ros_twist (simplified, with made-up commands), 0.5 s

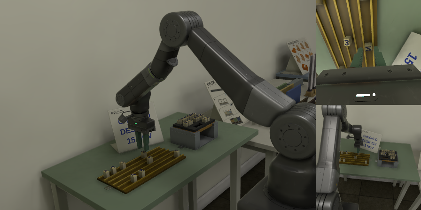R 683 -37 59, 0 0 -100, 100 1 0, 27. Base. Camera -202 784 609, 66 -69 -30, -73 -68 -6

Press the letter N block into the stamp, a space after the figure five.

twist: {linear: {x: -0.001, y: -0.003, z: -0.006}, angular: {x: 0.00, y: 0.00, z: 0.00}}
gripper: {position: 0.027}
cmd_vel: {linear: {x: 0.000, y: 0.000}, angular: {z: 0.000}}
